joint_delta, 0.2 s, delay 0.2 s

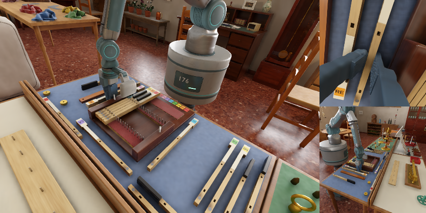R joints 37 51 114 1 15 -19, 412 -291 732, 0 0 -100, 32 95 0, 11. Torso joints 183. Base. Camera 920 119 1196, -76 -25 -60, -39 92 10

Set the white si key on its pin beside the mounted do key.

R500492503500504500489 B500500500
